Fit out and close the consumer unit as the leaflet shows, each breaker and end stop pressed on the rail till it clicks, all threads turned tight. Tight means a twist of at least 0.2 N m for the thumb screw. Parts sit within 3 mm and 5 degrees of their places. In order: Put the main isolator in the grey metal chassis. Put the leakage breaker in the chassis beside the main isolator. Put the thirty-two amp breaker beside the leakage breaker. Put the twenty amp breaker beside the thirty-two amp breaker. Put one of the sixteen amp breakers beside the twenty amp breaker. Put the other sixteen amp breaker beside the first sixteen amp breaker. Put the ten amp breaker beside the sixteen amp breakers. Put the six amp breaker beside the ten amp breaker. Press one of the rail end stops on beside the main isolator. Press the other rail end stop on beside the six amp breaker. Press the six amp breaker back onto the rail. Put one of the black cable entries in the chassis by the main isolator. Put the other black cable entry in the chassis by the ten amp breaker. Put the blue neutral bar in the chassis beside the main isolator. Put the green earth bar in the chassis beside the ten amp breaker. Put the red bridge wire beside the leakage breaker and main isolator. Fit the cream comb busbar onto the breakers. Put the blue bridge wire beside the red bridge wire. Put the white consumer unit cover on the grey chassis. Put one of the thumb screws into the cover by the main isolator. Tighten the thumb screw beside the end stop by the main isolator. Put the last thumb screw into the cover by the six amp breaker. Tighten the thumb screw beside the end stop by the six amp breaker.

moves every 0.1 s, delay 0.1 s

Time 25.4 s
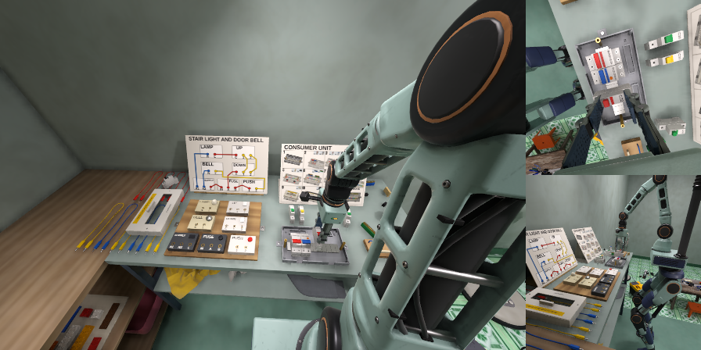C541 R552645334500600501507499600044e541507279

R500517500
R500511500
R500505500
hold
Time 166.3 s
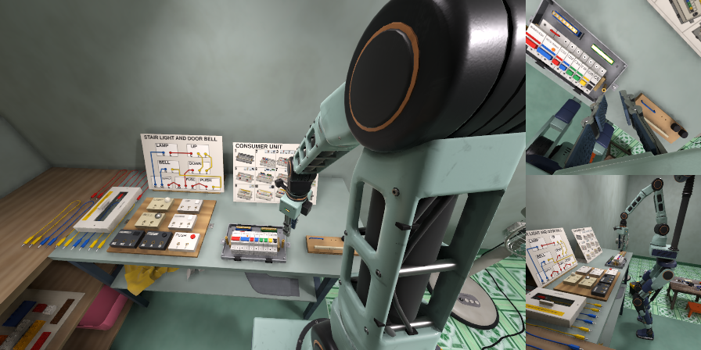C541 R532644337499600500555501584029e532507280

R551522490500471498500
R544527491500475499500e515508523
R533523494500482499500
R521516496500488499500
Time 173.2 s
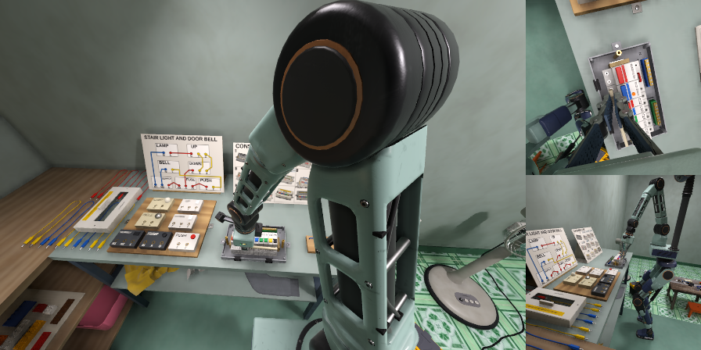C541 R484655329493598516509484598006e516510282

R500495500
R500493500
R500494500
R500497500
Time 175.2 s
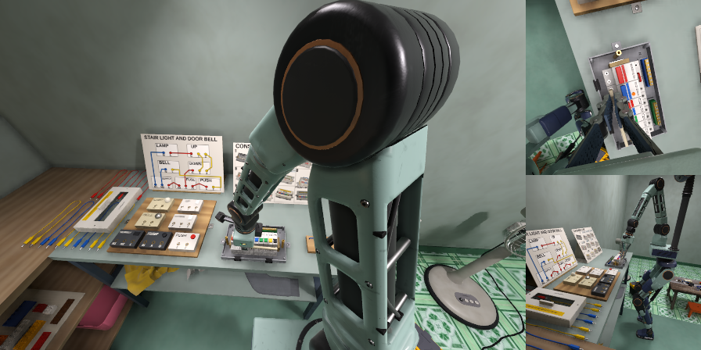C541 R484655329493598516509484598006e516510282

R500495500
R500493500
R500495500
R500497500
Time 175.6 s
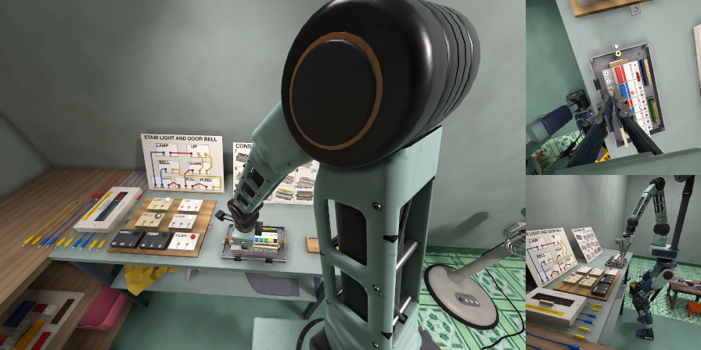C541 R485652329493598516509485598006e517509280

R500498500
hold
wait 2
R500501500
R500502500
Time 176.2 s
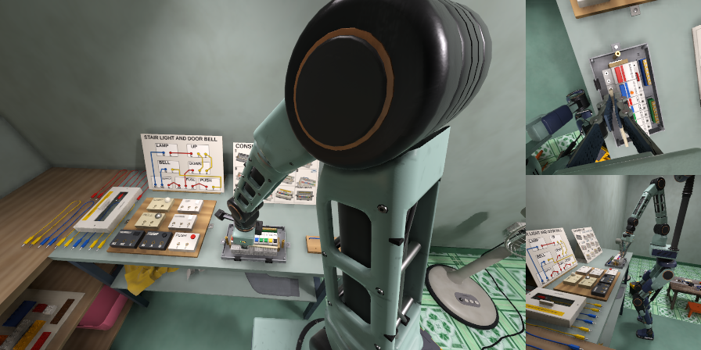C541 R485652329493598516509485598006e518509280

R500503500
R500504500
R500505500
R500505500
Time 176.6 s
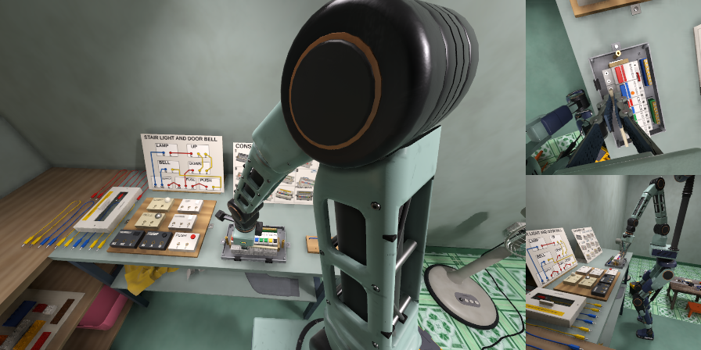C541 R485654329493598516509485598006e517510282

R500504500
hold
hold
hold
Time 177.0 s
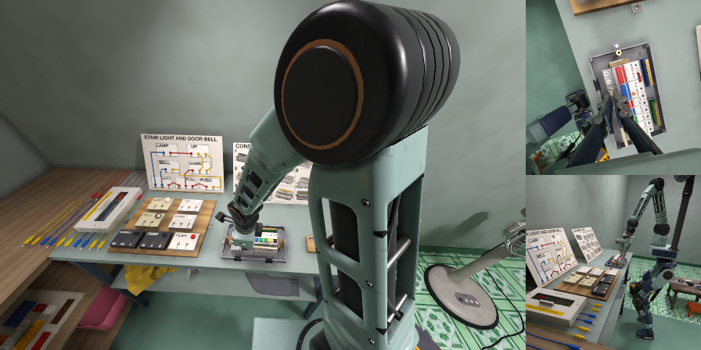C541 R484655329493598516509484598006e516510282

R500500500500500500510
R500500500500500500505
hold
hold
hold
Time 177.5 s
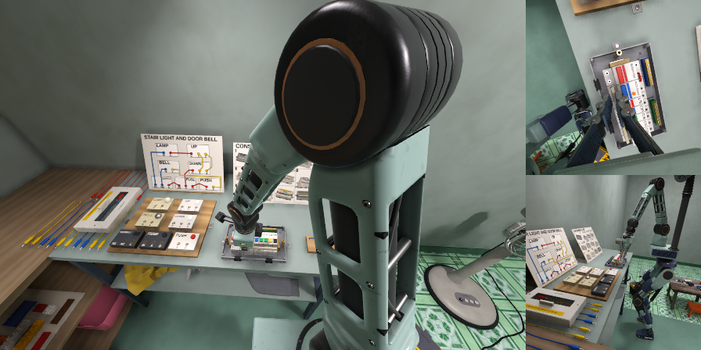C541 R484654329493598516509484598011e516510282

hold
hold
R500497501
R500493500
R500488500
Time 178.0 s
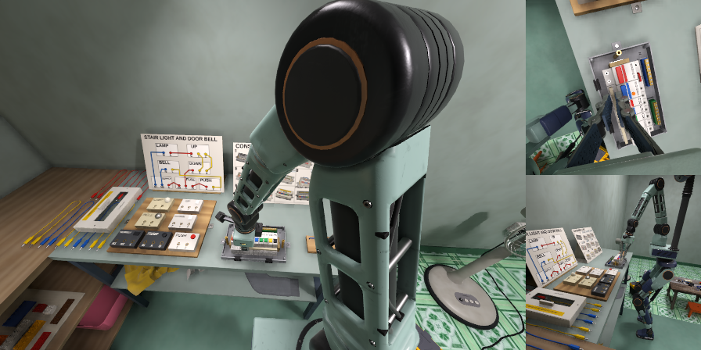C541 R485653329493598516509484598011e517509281

R500484500
R500486500
R500491500
R500496499
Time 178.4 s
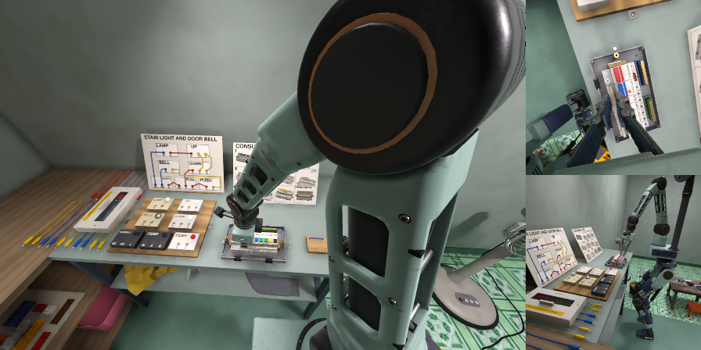C541 R485648329493598517509484598011e520507277

hold
R500500500
hold
R500501500499500500500
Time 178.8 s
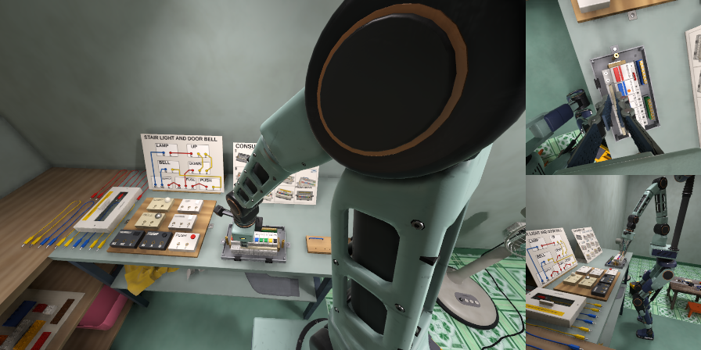C541 R485647329493598516509484598011e520507276

R501504498495500498500
R503509497492500496500
R503515497490500495500
R503519496489500495500
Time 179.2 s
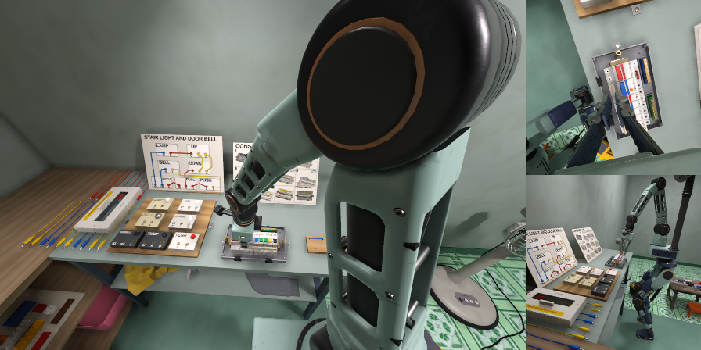C541 R485649328496599510509491599011e519508280

R502517498493500497500e488511520
R501514499
R500509499
R501504500
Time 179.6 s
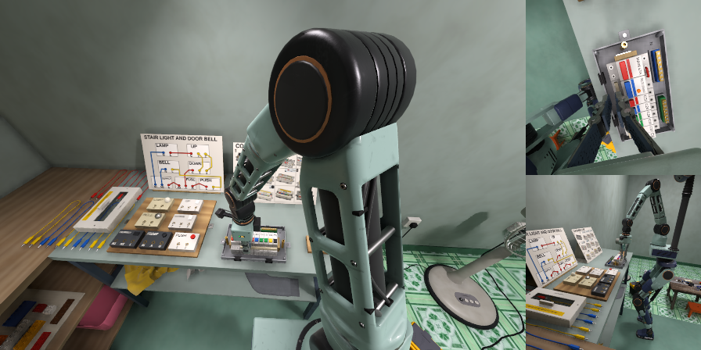C541 R486656327501600499509501600011e515513289

R501503499
hold
hold
hold
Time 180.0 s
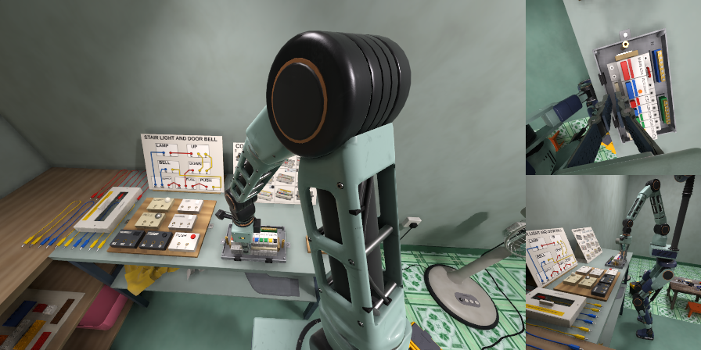C541 R486657327500600500509500600011e515513289

R501500499
R501497499
R500489500
R499481501
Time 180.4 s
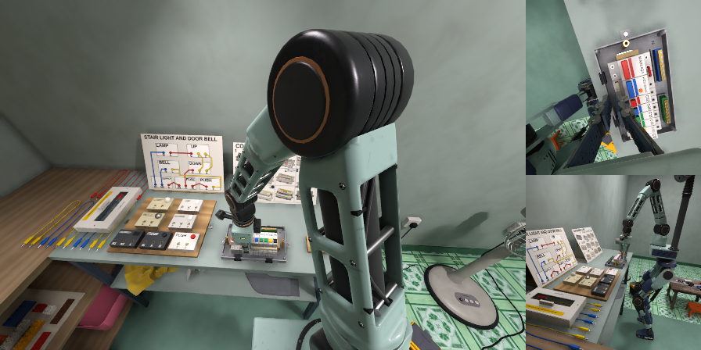C541 R486655326501600499509501600011e516512287

R500481501
R500486500
R500493500
R500498500
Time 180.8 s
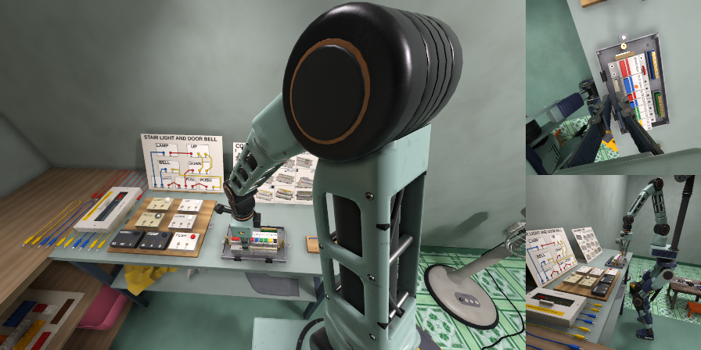C541 R486648327500600500509500600011e518510283

R500500500
hold
R501499500500501500503
R507496502500504500500
R516491504500510500511
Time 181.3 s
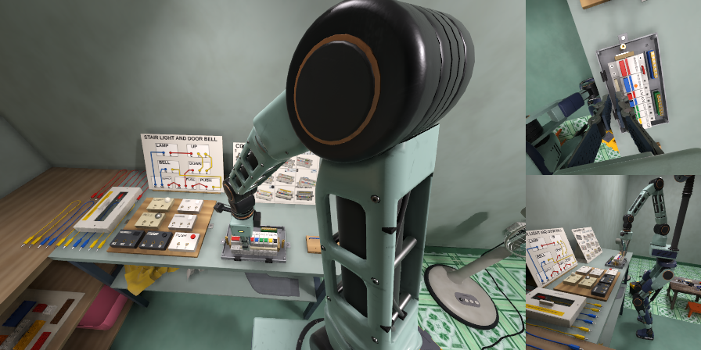C541 R487647327500600499511501599014e519509282

R528484507500518500500
R539481510500525500512
R547486512500529500500
R549495512500531500515
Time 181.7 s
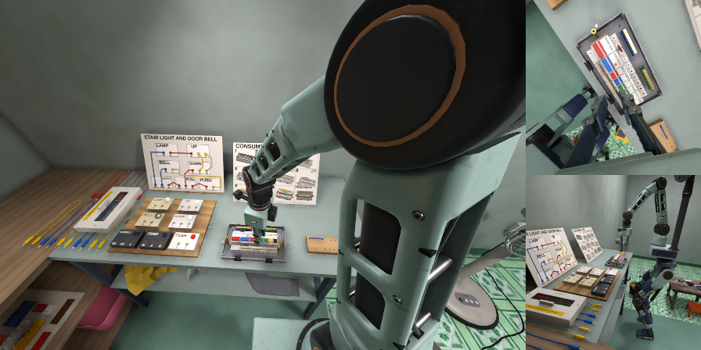C541 R503641331500600500545500590032e525506276

R552502513500534499500
R552506513500534499515
R552507514500533499500
R552508514500533499513
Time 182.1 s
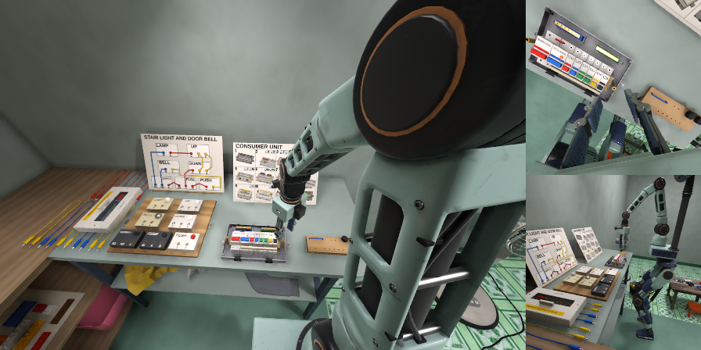C541 R526642336500600499583501555053e530507278

R551513513501532499500
R549518512501531499511
R545524511500528499500
R539528510500524499505
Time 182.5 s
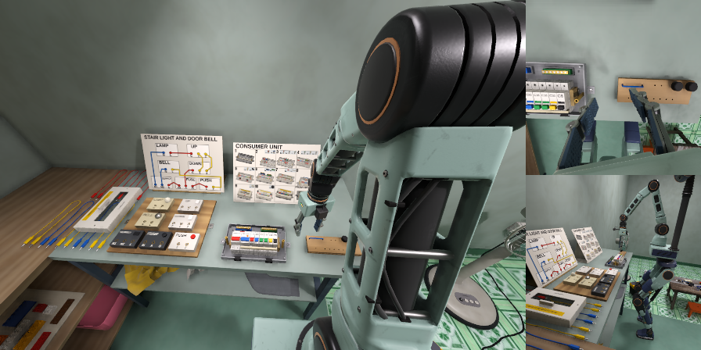C541 R547650341500600499599500511069e534511290

R527524507501517499500
R517516504501511500500
R508507502501505500500
hold
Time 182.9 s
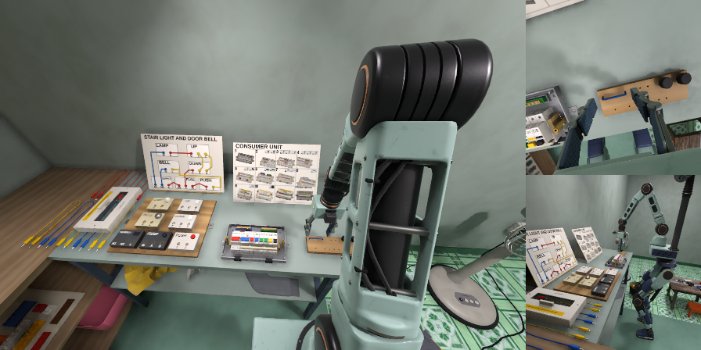C541 R556658343499600500600501492072e537515298

hold
hold
R499502500501500499500
R499504499503501499500
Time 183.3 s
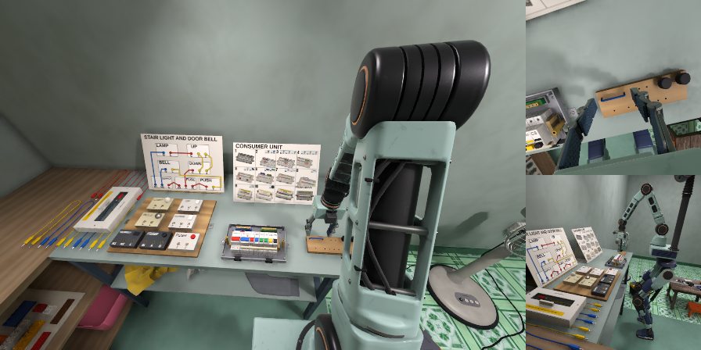C541 R556658343500600501600500492072e537515297

R498507498505500500500
R498509498505500500500
R499510499504500500500
R499511499503500500500
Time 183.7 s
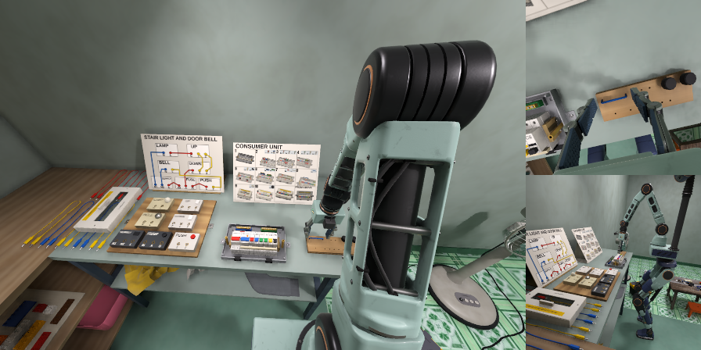C541 R555662343501600507600500492072e539515298

R500509499502500500500
R500506500
R500503500
hold
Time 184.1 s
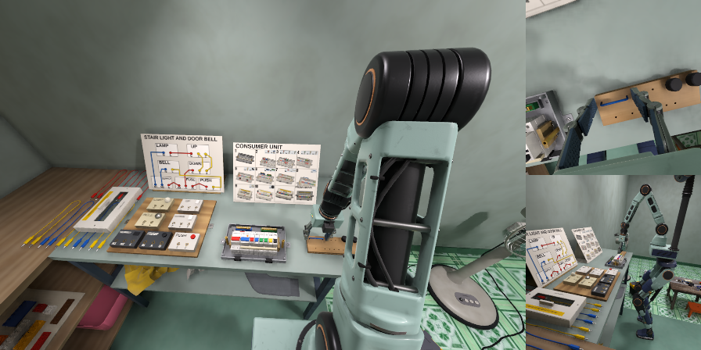C541 R555665342501600509600500492072e540516299

hold
R500500500500500500474
hold
hold
hold
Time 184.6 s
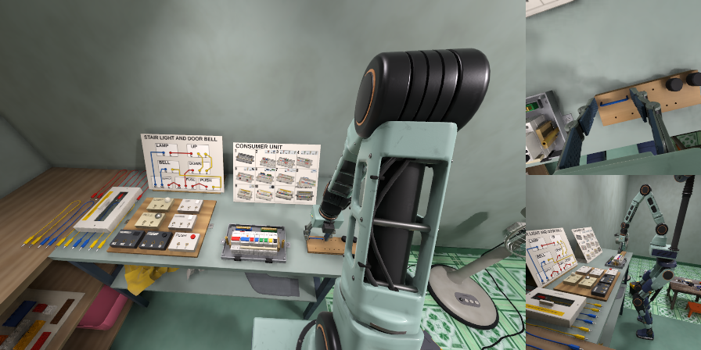C541 R555665342501600509600500492059e540516299

hold
hold
hold
hold
R500497500
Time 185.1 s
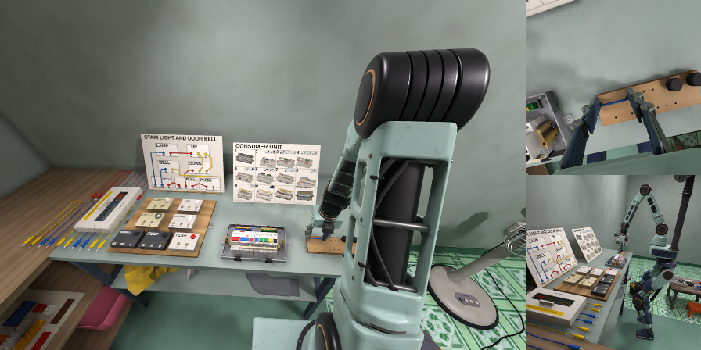C541 R555665342501600509600500492057e540516299

R500493500
R501487499
R504480498
R512471494498500500500
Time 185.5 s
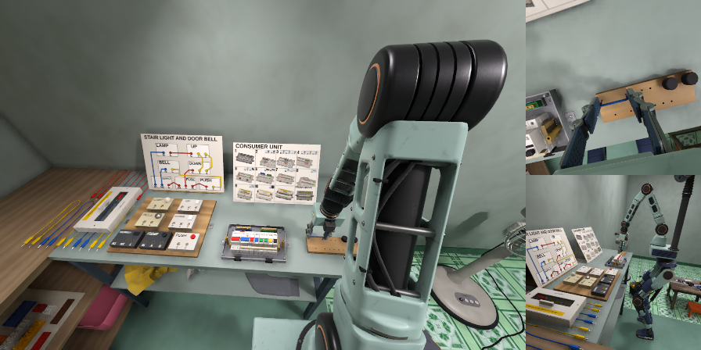C541 R555660342501600509600500492057e539515296

R519467490497500500500
R526468487496500500500
R531472485496500499500
R527480486496500499500
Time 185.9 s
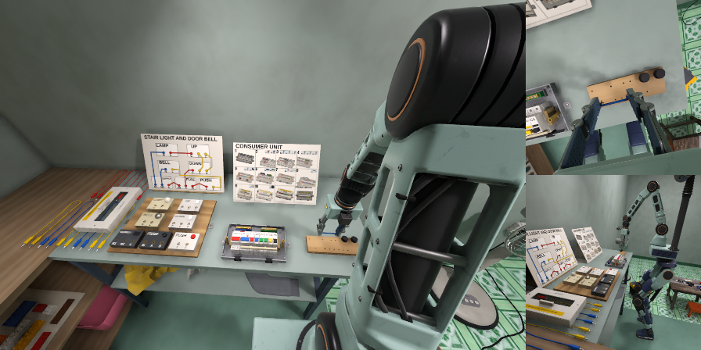C541 R565647337501600505600500492057e539509285

R518489491
R509495496
R503499499499500500500
hold
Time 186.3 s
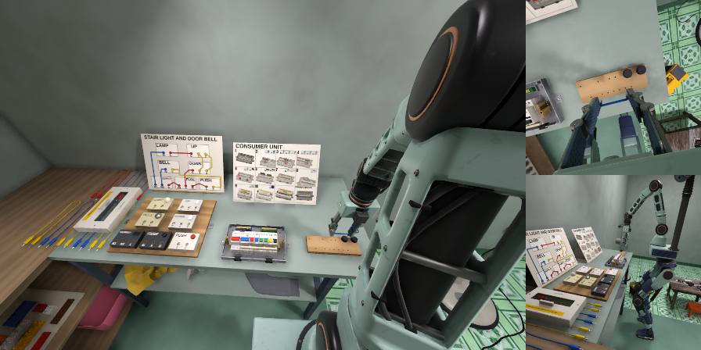C541 R571642334501600502600499492057e541508280

hold
hold
B500502500
B501505500
B501508500
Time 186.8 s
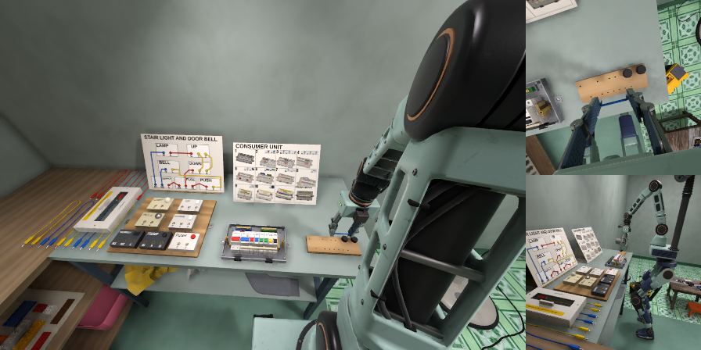C541 R571642334501600502600499492057e540508281

B501512500
B502515500
B502519500
B502521500
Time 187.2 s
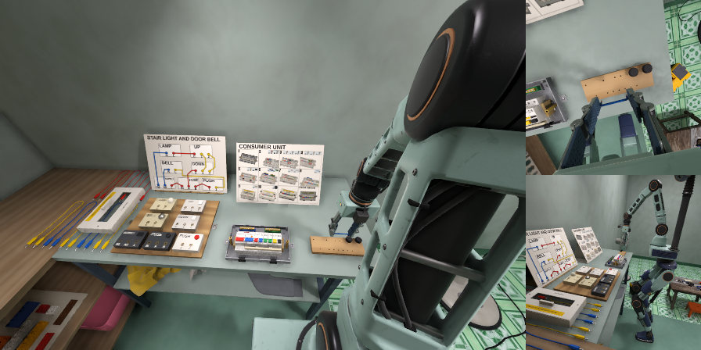C541 R571642334501600502600499492057e539508281

B503524500
B503527500
B503529500
B504531499
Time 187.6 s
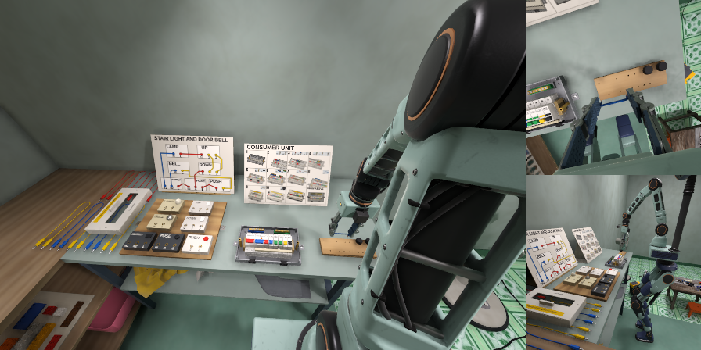C541 R571642334501600502600499492057e540508280

B504533499
B504535500
B504536500
B504537500
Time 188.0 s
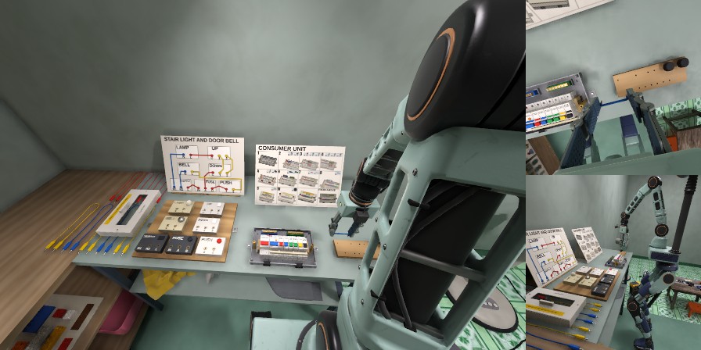C541 R571642334501600502600499492057e539508281

B504538500
B505538500
B505538500
B504538500
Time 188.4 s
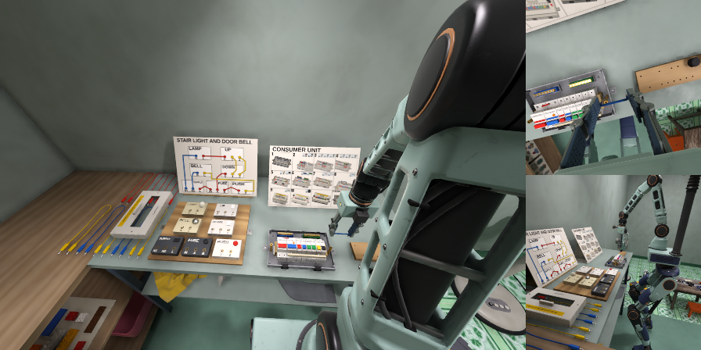C541 R571642334501600502600499492057e538508281

R500500499 B504537500
B504536499
B504535499
B504535500
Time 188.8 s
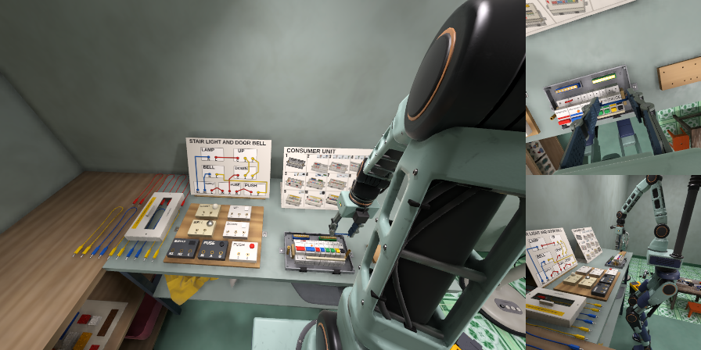C541 R571642334501600502600499492057e538508281

B504533500
B504530500
B503528500
B503526500
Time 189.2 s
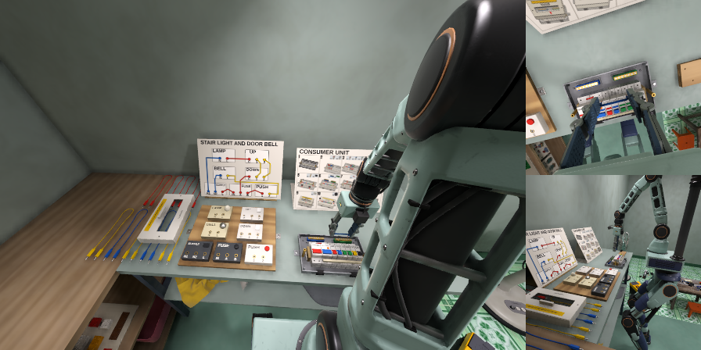C541 R571642334501600502600499492057e539508281

B503523500
B502520500
B502517500
B501514500
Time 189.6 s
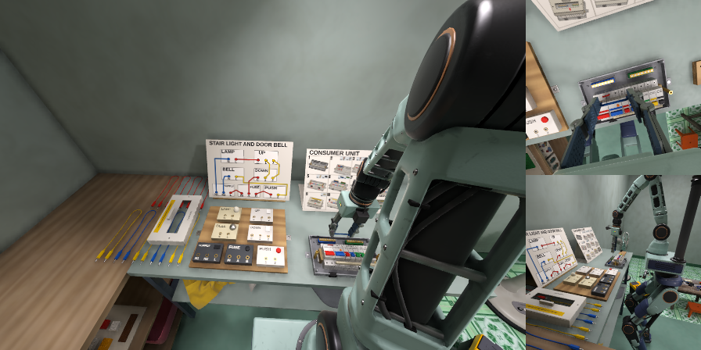C541 R571642333501600502600499492057e541508280

B501510500
R500500500 B501507500
B501504500
hold
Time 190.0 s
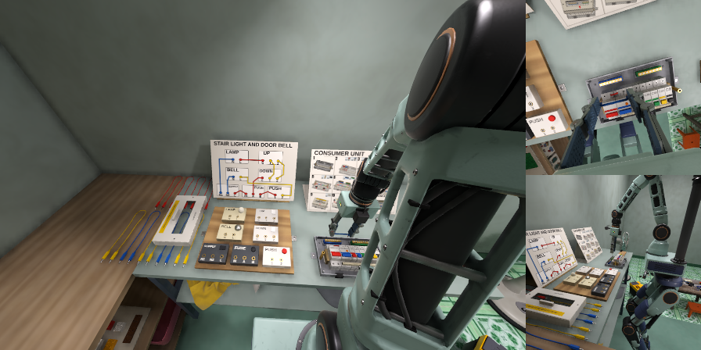C541 R571642334501600502600499492057e540508281

hold
hold
R497501500
R495502499
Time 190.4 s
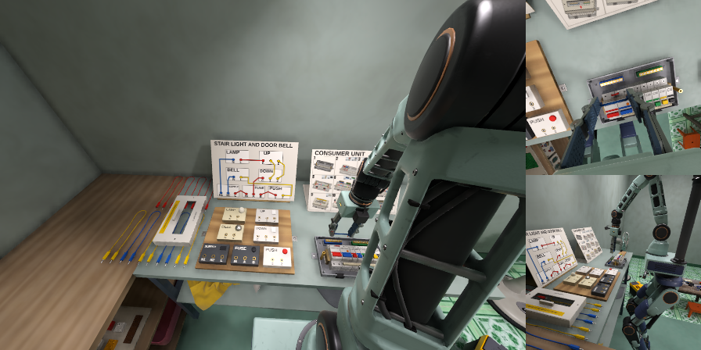C541 R571642334501600502600499492057e540508281

R497506498
R501510497499499500500
R504511497
R505509497499500500500
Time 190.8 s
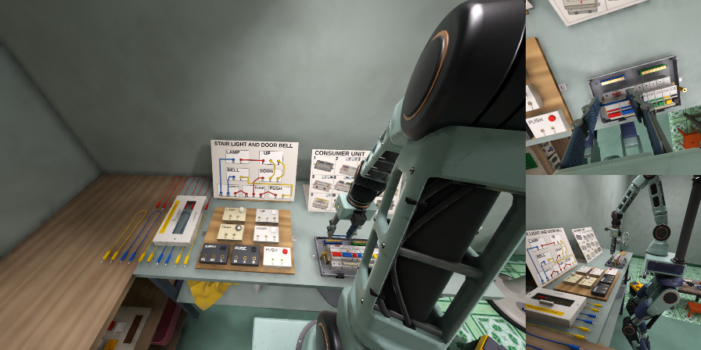C541 R570645333501600501600499492057e541508282

R503504497
hold
R501500500
hold
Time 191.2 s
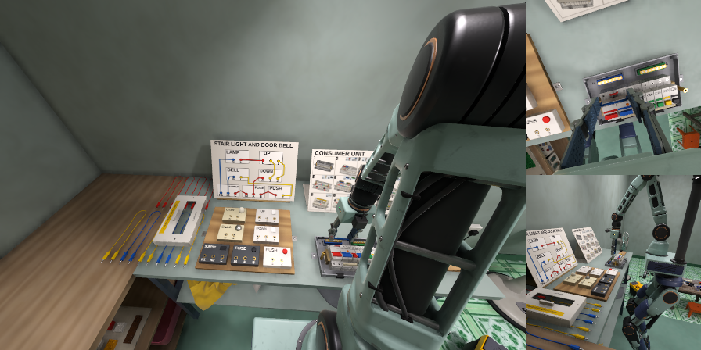C541 R571647332501600501600499492057e542509284

hold
R500502500
R500505500500500501500
R499510500
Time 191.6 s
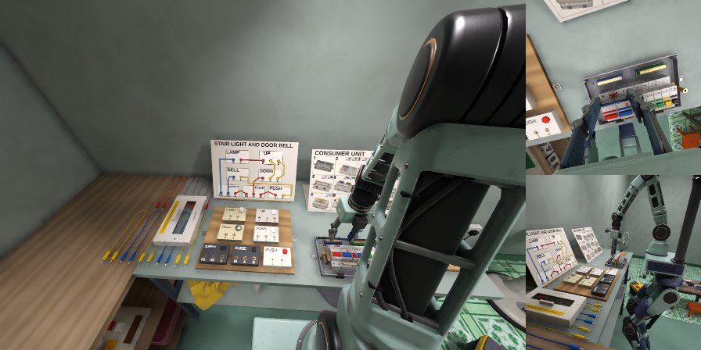C541 R572648332501600501600499492057e542510285

R500514500
R500513500500500501500
R500509500
R500504500
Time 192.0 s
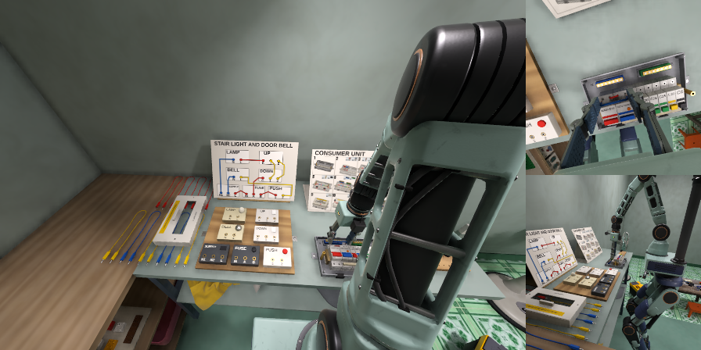C541 R571653332499600500600501492057e544512289

hold
hold
R500501500
hold
R500503499
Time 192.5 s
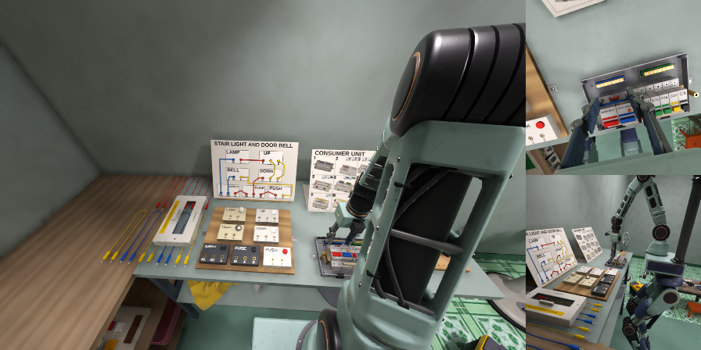C541 R571654332499600501600501492057e544512290

R500504499
R499505499
R499505499
R500504500
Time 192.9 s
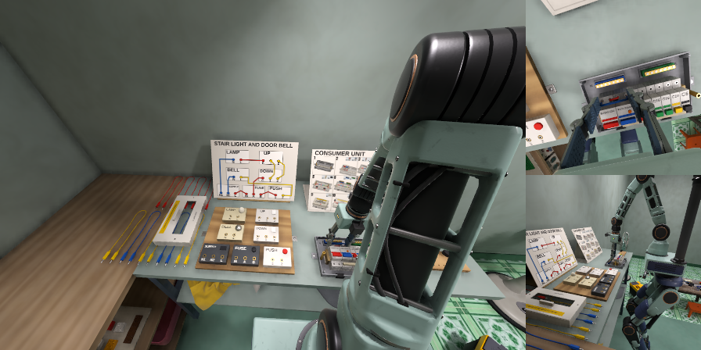C541 R571656331499600500600501492057e545512291

R500502500
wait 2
R500501500
R500499500500500500500
R500498500
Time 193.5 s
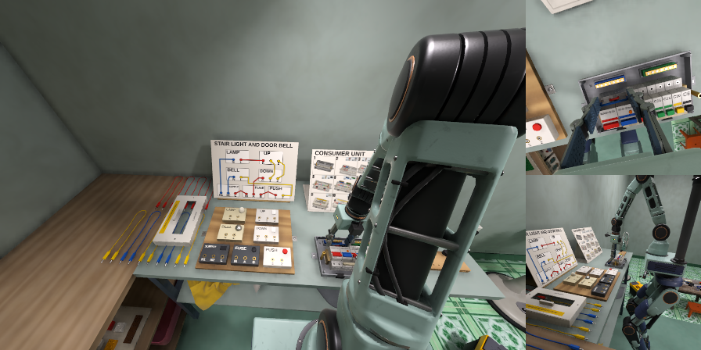C541 R571656331499600500600501492057e545513291

R500498500
hold
hold
R500499500
R500500500501500500500
